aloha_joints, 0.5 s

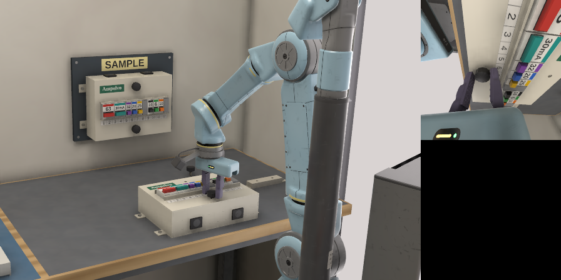R joints 10 3 0 126 -16 59 62, 392 -54 88, 0 0 -100, 100 5 0, 29. Torso joints 393. Base. Camera -511 980 621, 63 -72 -28, -75 -66 4
[0.169, 0.057, 0.006, 2.203, -0.272, 1.029, 1.077, 0.41, 0.393, 0.000, 0.000, 0.000]

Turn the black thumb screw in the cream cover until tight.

[0.185, 0.036, 0.054, 2.228, -0.274, 1.028, 0.103, 0.41, 0.393, 0.000, 0.000, 0.000]
